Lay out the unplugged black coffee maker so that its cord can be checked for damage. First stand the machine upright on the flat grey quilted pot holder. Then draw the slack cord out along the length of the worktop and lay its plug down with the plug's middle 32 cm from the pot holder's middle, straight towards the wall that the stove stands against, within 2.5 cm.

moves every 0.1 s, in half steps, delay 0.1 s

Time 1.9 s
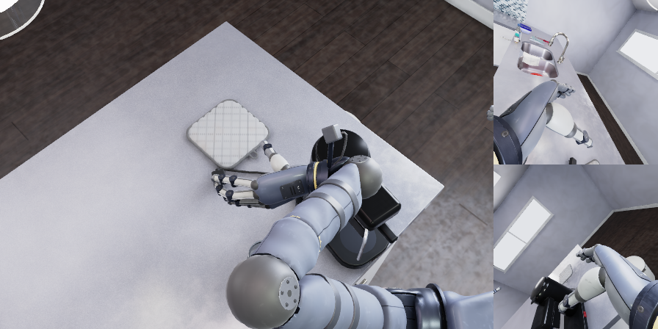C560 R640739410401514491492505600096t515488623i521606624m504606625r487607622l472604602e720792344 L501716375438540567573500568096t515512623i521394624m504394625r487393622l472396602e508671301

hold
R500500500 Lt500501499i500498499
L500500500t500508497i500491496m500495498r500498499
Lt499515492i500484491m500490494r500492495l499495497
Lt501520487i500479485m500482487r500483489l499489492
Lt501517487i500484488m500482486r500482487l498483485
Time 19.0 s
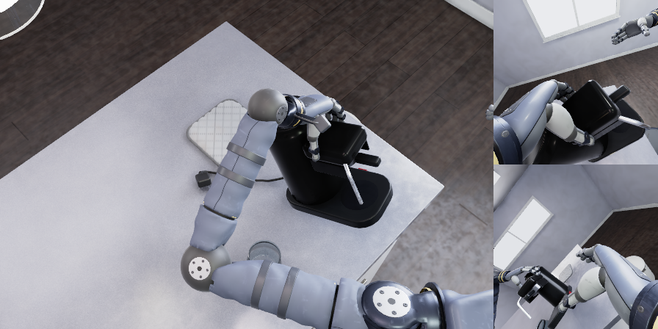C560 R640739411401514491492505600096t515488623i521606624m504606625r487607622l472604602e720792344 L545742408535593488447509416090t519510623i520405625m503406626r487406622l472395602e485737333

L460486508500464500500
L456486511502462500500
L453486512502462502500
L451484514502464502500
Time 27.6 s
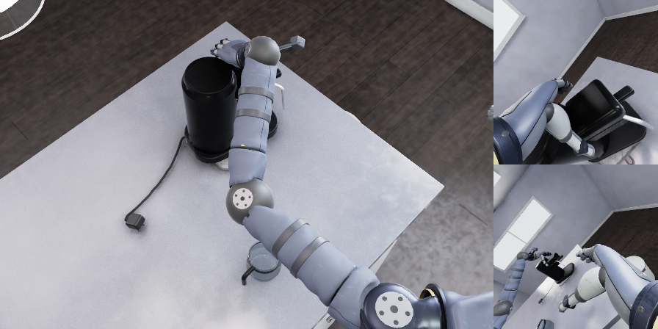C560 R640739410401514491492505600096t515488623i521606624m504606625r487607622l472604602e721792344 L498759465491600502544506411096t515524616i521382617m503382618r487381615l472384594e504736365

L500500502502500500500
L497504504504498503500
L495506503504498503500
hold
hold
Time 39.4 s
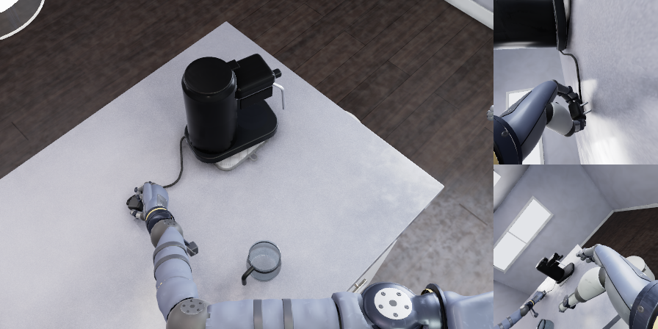C560 R640739410401514491492505600096t515488623i521606624m504606625r487607622l472604602e721792344 L434811401427564525469502405031t515478624i524433625m506432625r490458556l478458551e481733304

L500502500t500502500i500499500m500499500
Lt500502500i500497500m500497500
Lt500502500i500496500m500496500
Lt501507500i500491500m500491500r500501502l500501501
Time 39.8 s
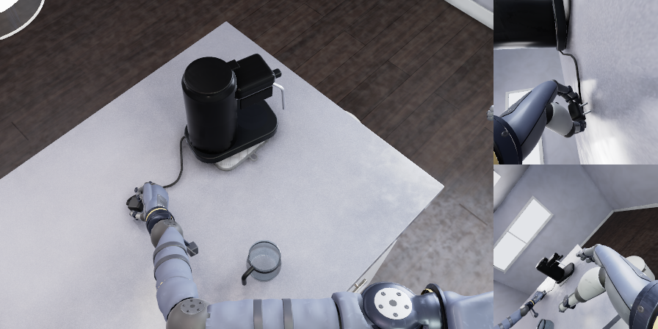C560 R640739410401514491492505600096t515488623i521606624m504606625r487607622l472604602e721792344 L434811401427564524469501405036t514481625i524430625m506430626r490458556l478458551e481733304

Lt501510500i500487500m500487500r500502506l501502505
Lm500490500r500501505l501501504
Ll500500504
Lr500500502l500501504
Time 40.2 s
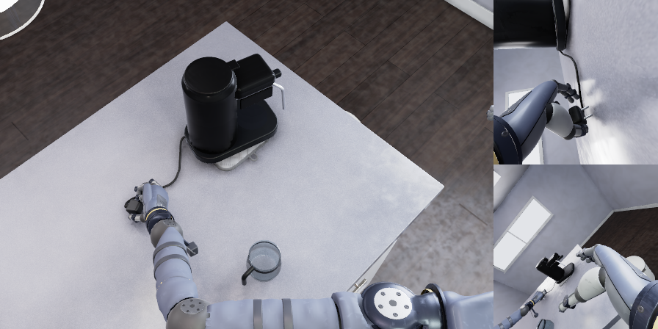C560 R640739410401514491492505600096t515488623i521606624m504606625r487607622l472604602e721792344 L434811401427564524469501405058t515491625i524417625m506417626r490459561l478460555e481733304

Lr500500502
Lr500500502l501501503
L500500500t500499500r500500502
Lt500498500r500500502
Lr500500502
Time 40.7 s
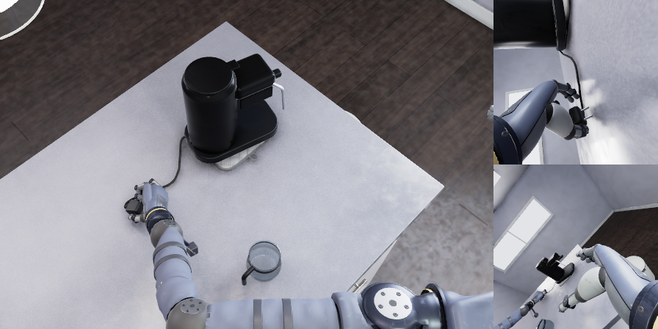C560 R640739410401514491492505600096t515488623i521606624m504606625r487607622l472604602e721792344 L434811401427564525469502405060t515491625i524417625m506417626r490459564l479461559e481733304

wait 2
Lt500501500i500505500m500505500
hold
Li500505500m500505500
Li500505500m500505500
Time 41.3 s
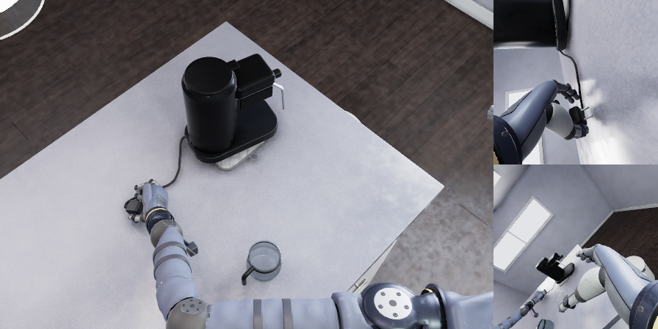C560 R640739410401514491492505600096t515488623i521606624m504606625r487607622l472604602e721792344 L434811401427564525469502405056t515491625i524420625m506420626r490459566l479461559e481733304

Li500505500m500506500
Li500505500m500505500
Li500505500m500506500
Li500505500m500506500
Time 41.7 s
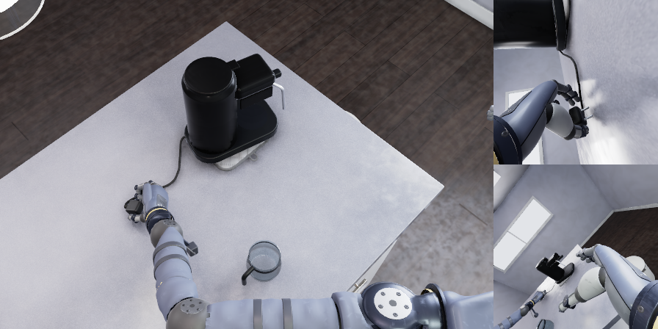C560 R640739410401514491492505600096t515488623i521606624m504606625r487607622l472604602e721792344 L434811401427564525469502405050t515492625i524426625m506427626r490459566l479461559e481733304

Li500505500m500506500
Li500506500m500506500
Li500506500m500506500
Li500506500m500506500
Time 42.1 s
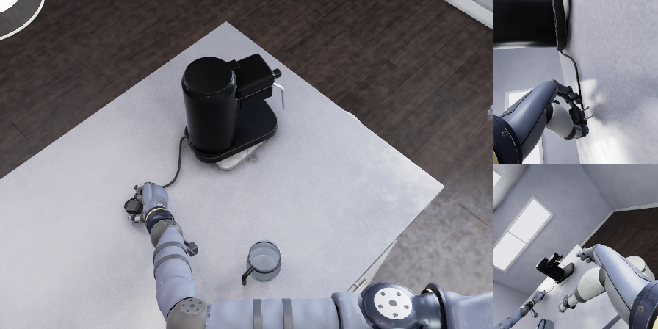C560 R640739410401514491492505600096t515488623i521606624m504606625r487607622l472604602e721792344 L434811401427564525469502405043t515492625i524433626m506434626r490459566l479461559e481733304

Li500506500m500506500
Li500506500m500506500
Li500506500m500506500
Li500506500m500506500
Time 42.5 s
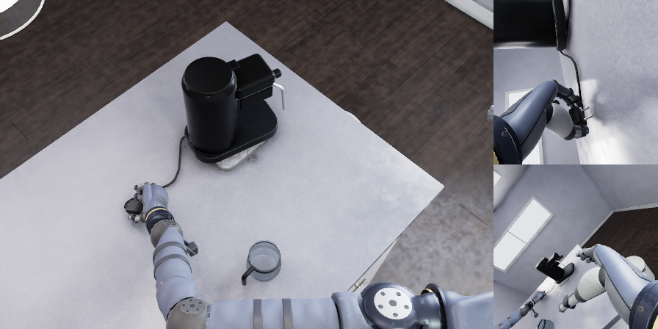C560 R640739410401514491492505600096t515488623i521606624m504606625r487607622l472604602e721792344 L434811401427564525469502405036t515492625i524441626m506442626r490459566l479461559e481733304

Li500506500m500500499
Lt500492500i499502499m500503498
Lt500483499i499504498m500506497r500500499l500500499
Lt501476497i498507496m500510496r500500497l500500497
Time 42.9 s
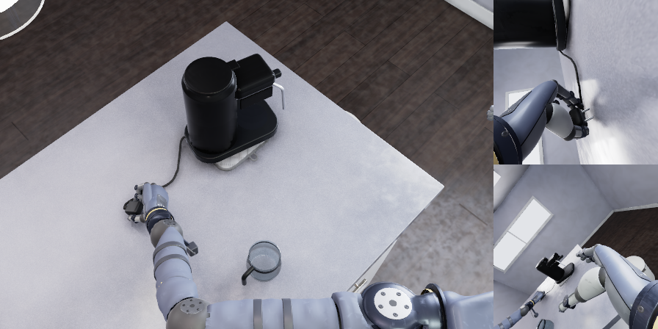C560 R640739410401514491492505600096t515488623i521606624m504606625r487607622l472604602e721792344 L434811401427564525469502405033t515493625i524446626m506444625r490459566l479461559e481733304

Lt501475497i498510496m499511495l501500497
Lr500500497
Lt501477497r500500497l501499498
Lm499511494l500500498
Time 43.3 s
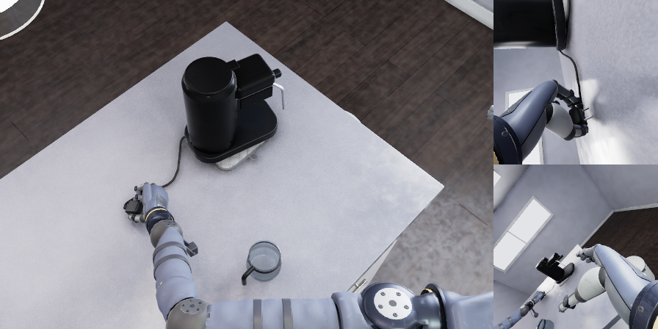C560 R640739410401514491492505600096t515488623i521606624m504606625r487607622l472604602e721792344 L434811401427564524469501405031t515490624i524445626m506445626r490460562l479461556e481733304

Lr500500497l500500498
L502492511500496500500l500500498
L506482525500490500500r500499497l500499498
L510480538500484500500
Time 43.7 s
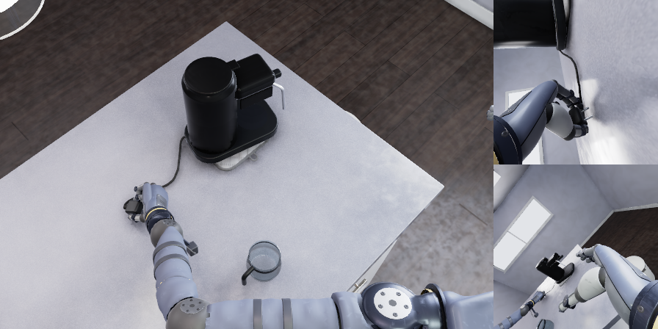C560 R640739410401514491492505600096t515488623i521606624m504606625r487607622l472604602e721792344 L434810401427564524470502405030t515490624i524445626m506445625r491460559l479461554e481733305

L511488544500480500500
L512494549500478500500r499499499l500499499
L510498550500476500500
L510498550500476500500
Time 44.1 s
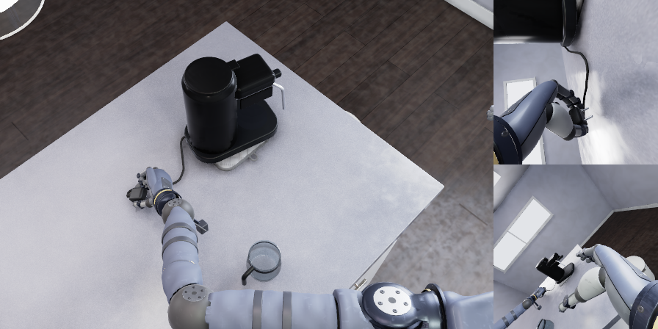C560 R640739410401514491492505600096t515488623i521606624m504606625r487607622l472604602e721792344 L436808411424564512486502401030t515491624i524445626m506445625r490458557l478459552e481737315

L512498551500476500500r500499499l500499499
L512498551500476502500
L512498551500476502500e517516566
L512498549500478500500e519512566
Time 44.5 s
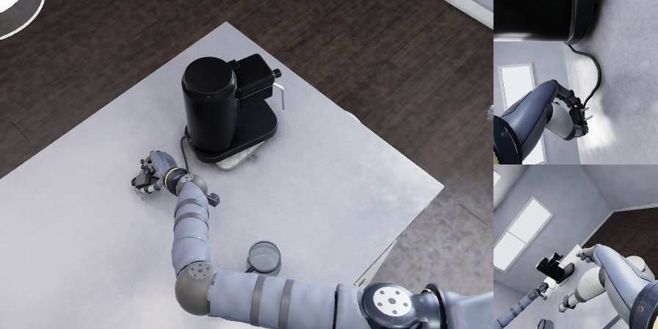C560 R640739410401514491492505600096t515488623i521606624m504606625r487607622l472604602e721792344 L437808420423564500502501400030t515491624i524445625m506445625r490457556l478458551e483740325

L510496548500478500500e524514565
L509498542500480500500e524514561
L509500534500482500500e524512551
L504498513502492502500e510504522
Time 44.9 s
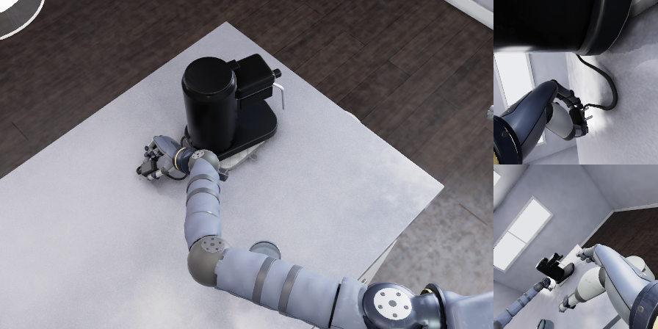C560 R640739410401514491492505600096t515488623i521606624m504606625r487607622l472604602e721792344 L439808429425565487518501402030t515491624i524445625m506445625r490457556l478458551e487743339

L497498479502506502500
L490500452500516500500
L488500437500520500500
L489500433500522500500
